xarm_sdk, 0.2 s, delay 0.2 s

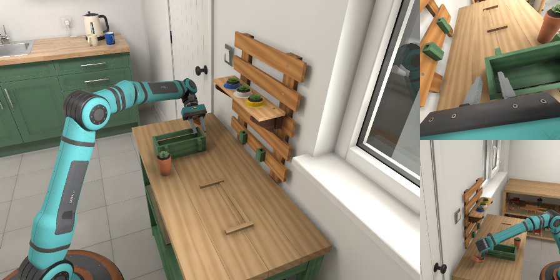R 818 111 77, -20 -76 -62, -97 25 1, 35. Base. Camera 154 -843 767, 51 67 -54, 80 -61 0
arm.set_servo_cartesian([817.5, 111.4, 77.1, 179.5, -52.0, -104.0])
arm.set_gripper_position(274)
base.move(0.0, 0.0, 0.0)

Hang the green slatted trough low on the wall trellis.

arm.set_servo_cartesian([815.3, 103.2, 69.7, 179.5, -52.0, -104.0])
base.move(0.1, -0.2, 0.0)
